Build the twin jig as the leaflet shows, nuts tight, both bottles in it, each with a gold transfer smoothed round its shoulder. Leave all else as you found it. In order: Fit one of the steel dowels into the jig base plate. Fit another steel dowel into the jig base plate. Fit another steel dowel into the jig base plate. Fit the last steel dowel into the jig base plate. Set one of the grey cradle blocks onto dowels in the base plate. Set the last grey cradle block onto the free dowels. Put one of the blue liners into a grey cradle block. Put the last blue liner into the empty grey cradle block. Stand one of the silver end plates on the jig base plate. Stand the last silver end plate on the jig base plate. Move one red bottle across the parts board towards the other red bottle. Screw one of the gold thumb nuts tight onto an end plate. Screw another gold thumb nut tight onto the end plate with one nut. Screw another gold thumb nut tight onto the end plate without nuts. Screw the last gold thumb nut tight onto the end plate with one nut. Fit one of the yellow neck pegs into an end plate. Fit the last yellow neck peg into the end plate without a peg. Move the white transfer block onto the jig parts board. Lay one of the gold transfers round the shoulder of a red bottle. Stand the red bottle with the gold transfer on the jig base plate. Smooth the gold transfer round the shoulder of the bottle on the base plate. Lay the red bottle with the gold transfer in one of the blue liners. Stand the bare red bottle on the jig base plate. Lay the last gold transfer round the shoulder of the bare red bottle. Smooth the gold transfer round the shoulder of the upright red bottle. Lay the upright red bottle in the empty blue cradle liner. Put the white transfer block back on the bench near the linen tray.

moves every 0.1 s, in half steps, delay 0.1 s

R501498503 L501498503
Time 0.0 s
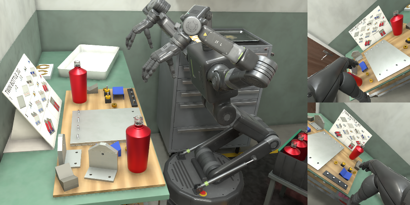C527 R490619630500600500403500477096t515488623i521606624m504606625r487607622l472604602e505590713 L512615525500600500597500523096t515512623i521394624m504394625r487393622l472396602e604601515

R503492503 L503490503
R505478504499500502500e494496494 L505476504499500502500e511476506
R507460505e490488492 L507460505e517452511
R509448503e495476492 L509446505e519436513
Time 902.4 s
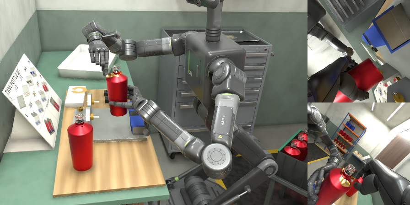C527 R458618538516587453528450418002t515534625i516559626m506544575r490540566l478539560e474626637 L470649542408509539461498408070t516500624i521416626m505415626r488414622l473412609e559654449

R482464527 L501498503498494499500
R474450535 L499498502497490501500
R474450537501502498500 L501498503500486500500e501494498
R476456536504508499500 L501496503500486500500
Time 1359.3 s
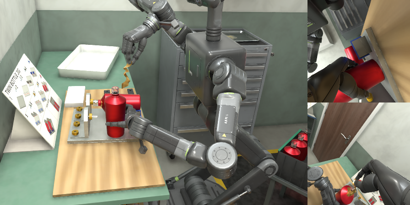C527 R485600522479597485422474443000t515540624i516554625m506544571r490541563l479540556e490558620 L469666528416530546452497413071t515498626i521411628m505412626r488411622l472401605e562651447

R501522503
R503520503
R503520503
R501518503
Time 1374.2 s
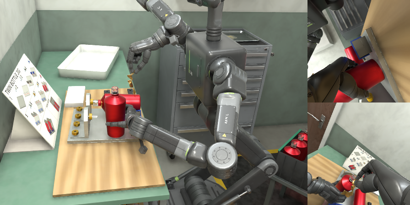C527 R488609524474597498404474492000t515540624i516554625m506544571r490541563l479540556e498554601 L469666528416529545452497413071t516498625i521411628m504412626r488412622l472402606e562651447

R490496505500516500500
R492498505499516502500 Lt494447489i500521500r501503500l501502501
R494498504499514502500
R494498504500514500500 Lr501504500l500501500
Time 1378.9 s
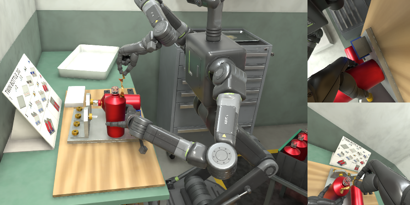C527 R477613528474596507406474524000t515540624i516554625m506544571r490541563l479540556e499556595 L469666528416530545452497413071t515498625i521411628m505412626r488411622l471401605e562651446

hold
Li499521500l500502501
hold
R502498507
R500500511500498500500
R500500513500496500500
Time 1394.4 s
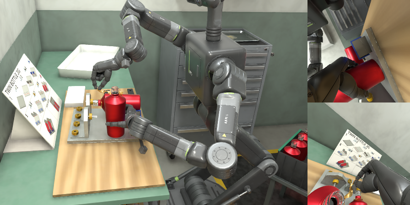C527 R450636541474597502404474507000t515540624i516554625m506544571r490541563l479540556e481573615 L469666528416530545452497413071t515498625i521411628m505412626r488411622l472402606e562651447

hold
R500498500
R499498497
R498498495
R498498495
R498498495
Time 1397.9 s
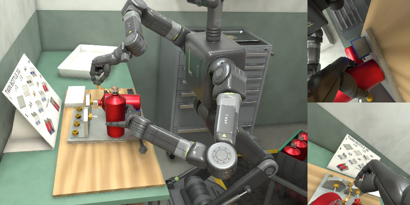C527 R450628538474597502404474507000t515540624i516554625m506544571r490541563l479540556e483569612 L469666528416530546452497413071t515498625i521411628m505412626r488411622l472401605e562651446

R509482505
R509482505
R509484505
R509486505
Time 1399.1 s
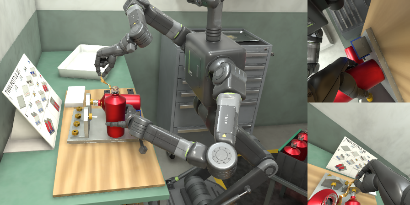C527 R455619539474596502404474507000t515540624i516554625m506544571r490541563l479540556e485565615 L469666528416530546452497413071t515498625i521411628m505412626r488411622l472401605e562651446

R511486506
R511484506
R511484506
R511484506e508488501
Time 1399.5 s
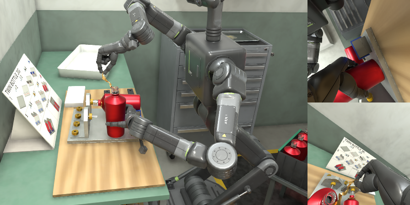C527 R457617540474597502404474507000t515540624i516554625m506544571r490541563l479540556e486563616 L469666528416530546452497413071t515498625i521411628m505412626r488411622l472401605e562651446

R511486506e508488501
R510486508e505492504
R510486508e505492504
R508484507
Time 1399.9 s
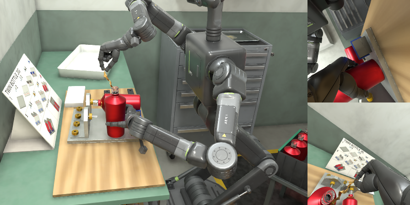C527 R459614541474597502404474507000t515540624i516554625m506544571r490541563l479540556e488561617 L469666528416530546452497413071t515498625i521411628m505412626r488411622l472401605e562651447

R508484507
R510484508
R510486508
R510486508
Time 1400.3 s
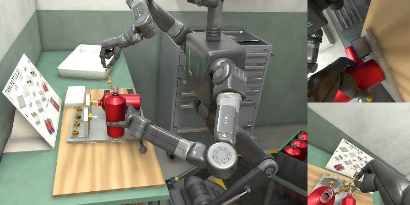C527 R460611542474596502404474507000t515540624i516554625m506544571r490541563l479540556e489560618 L469666528416530546452497413071t515498625i521411628m505412626r488411622l472401605e562651447

R510486508
R510484508 Lr500505500l500501500
R510484508
R510486508
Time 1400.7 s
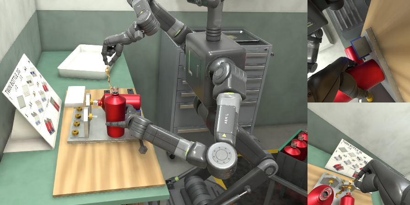C527 R462609543474596502404474507000t515540624i516554625m506544571r490541563l479540556e490558619 L469666528416530546452497413071t515498625i521411628m505412626r488411622l472401605e562651447

R507492505
R503496503
hold
hold
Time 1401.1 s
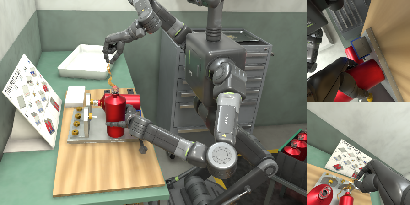C527 R463607544474597502404474507000t515540624i516554625m506544571r490541563l479540556e490558619 L469666528416530546452497413071t515498625i521411628m505412626r488412622l472401605e562651447

hold
hold
hold
hold
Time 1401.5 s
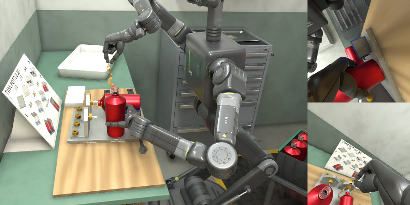C527 R463607544474597502404474507000t515540624i516554625m506544571r490541563l479540556e490558619 L469666528416530545452497413071t515498625i521411628m505412626r488412622l472401605e562651447

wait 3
R503500499
R503502492
R502504490
R502504490
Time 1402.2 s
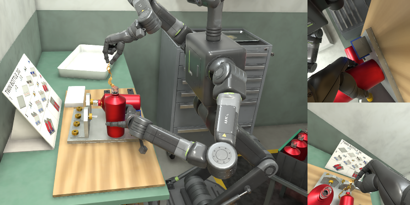C527 R463608542474597502404474507000t515540624i516554625m506544571r490541563l479540556e490559618 L469666528416530545452497413071t515498625i521411628m505412626r488412622l472401605e562651447

R501504492 Lt498447490i500522500l499501501
R501504492
R501504492
R501504492 Lr500506500l499499500
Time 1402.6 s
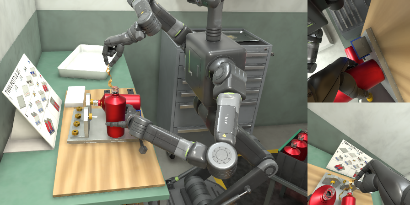C527 R462609540474597502404474507000t515540624i516554625m506544571r490541563l479540556e489559615 L469666528416530545452497413071t515498626i522411628m505412626r488411622l472401605e562651447

R501506492
R502508494
R502508494
R502508494
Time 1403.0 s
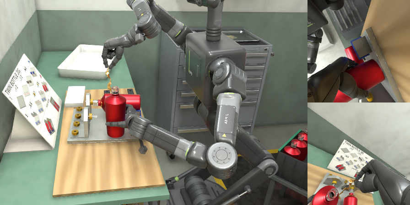C527 R462611538474597502404474507000t515540624i516554625m506544571r490541563l479540556e489560613 L469666528416530545452497413071t515498626i522411628m505412626r488411622l472400605e562651447

R500506494500498500500
R501506492
R501504492500498500500
R501502492500496500500
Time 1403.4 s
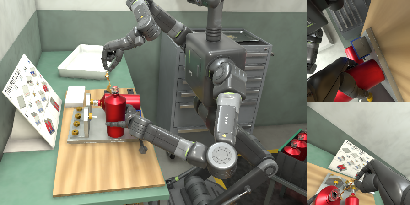C527 R462613536474597502404474506000t515540624i516554625m506544571r490541563l479540556e489561611 L469666528416530546452497413071t515498626i522411628m505412626r488411622l472400605e562651447

R499502491
R500502489
R500502489500498500500 Lt499448490i499521500m500520496r500505500l499501501
R499502491500496500500e503498492
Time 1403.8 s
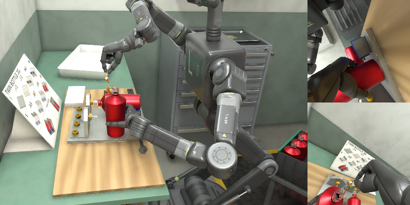C527 R462614533474597502404474504000t515540624i516554625m506544571r490541563l479540556e488562609 L469666528416530546452497413071t515498625i522411628m505412626r488411622l472400605e562651447

R499502491497496501500
R501502492497496501500 Lr500506500l499499500
R501504492
R499502491500498500500
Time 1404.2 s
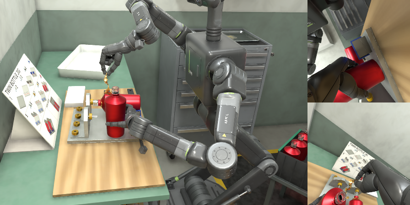C527 R461615530474596500404474502000t515540624i516554625m506544571r490541563l479540556e488562608 L469666528416530545452497413071t515498625i522411628m505412626r488411622l472399604e562651447

R500502489500496500500 Lr500505500l499502501
R502502490
R501502492500498500500
R498502493500498500500
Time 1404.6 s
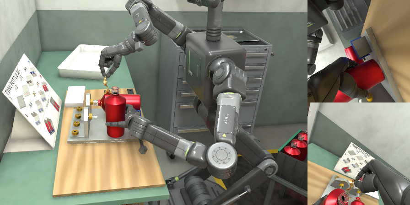C527 R461616528474597500403474500000t515540624i516554625m506544571r490541563l479540556e488563606 L469666528416530546452497413071t516498626i522411628m505412626r488411622l471401605e562651447

R499500496
hold
Li499522500l500502501
R503498503
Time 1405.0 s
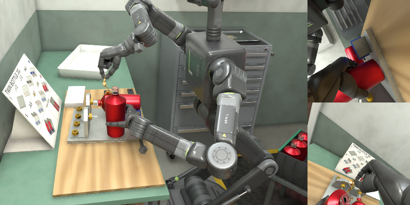C527 R460617526474597500403474499000t515540624i516554625m506544571r490541563l479540556e488564605 L469666528416530546452497413071t516498626i522411628m505412626r488411622l471401605e562651447

hold
hold
hold
R502494505500502500500 L501498503t498460496i499516501m501515498r500504500l500501500
R503490510500504500500 Lt499486501i500506501m500505500r500501500
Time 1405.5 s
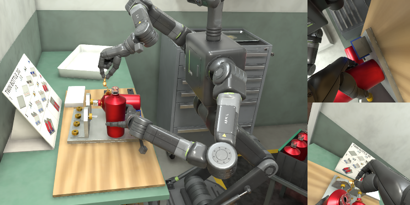C527 R460617527474597500403474499000t515540624i516554625m506544571r490541563l479540556e488564605 L469666528416530545452497413071t516498626i522411628m505412626r488411622l472401605e562651447

R502488511500506500500 Lt500501500i500500501m500499500r500499500l500499500
R502488511500506500500 Li500499500r500498500
R502488511500508500500 Lt499500501i500499500m500498500r500497500l499497499
R502488511500508500500 Lt499500501m500497500r500497500l500497499
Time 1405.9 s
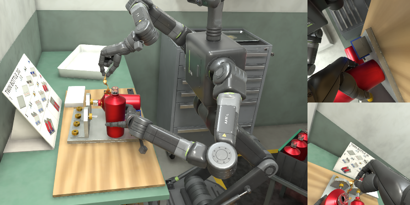C527 R461615528474597501403474503000t515540624i516554625m506544571r490541563l479540556e489563606 L469666528416529546452497413078t516502625i522407628m505411626r488410622l472401605e562651447

R502488511500508500500 Lt499503500i500496499m500492500r500493500l500496498
R500488511500506500500 Lt500506498i500491497m500485499r500486500l500496498
R502488511500506500500 Lt500507498i499488497m500486500r500487499
R502488511500508500500 L501496503t500507498i499487496
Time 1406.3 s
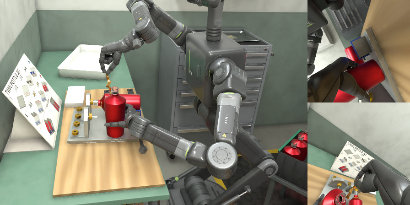C527 R461613530474597503404474508000t515540624i516554625m506544571r490541563l479540556e490562606 L469667528416530545452497413092t515508624i522403627m504399626r488398623l472396603e562651447

R502486511500508500500 L504482499t500503499i500492498m500497500
R502486511500508500500 L510466497i500498499r500499500
R504488512499506502500 L512458496
R503492514499506502500 L512456496
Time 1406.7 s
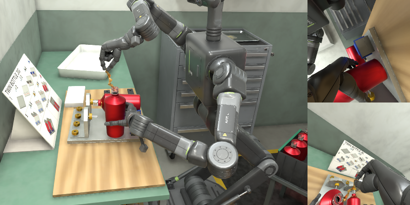C527 R461610532475597504404474514000t515540624i516554625m506544571r490541563l479540556e490561606 L470662528416530545452497413096t515512623i521394624m504394626r488393622l472396602e563649445

R505494515500506500500 L511454498
R505496515500506500500 L511454498e501472485
R507496515500506500500 L510454497e501472485
R507498515500506500500 L511456498e502476488
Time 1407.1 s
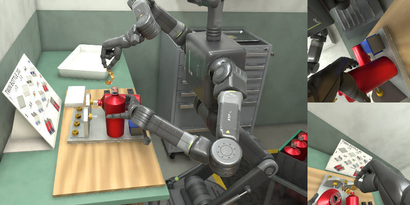C527 R462610535474596505405474518000t515540624i516554625m506544571r490541563l479540556e491560607 L472653526416530545452497413096t515512623i521395624m504394626r488393622l472396602e563643442

R507496515500506500500e506492502 L511454498e503478491
R505498515500506500500e506492502 L512454496500502500500e503478491
R506496513500506500500 L517454500499502497500
R504498512 L521456506497504497500
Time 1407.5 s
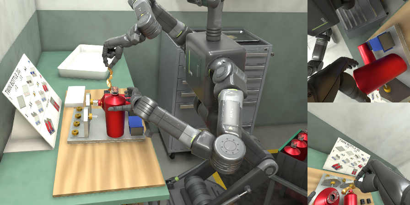C527 R463609537474596506406474522000t515540624i516554625m506544571r490541563l479540556e491559607 L475644525416530546451497413096t515512623i521395624m504394626r488393622l472396602e564638440

R504498508500502500500 L530462517495508492500
R502498505 L537472526491512488500
L540478531490516486500
L541482534489516483500
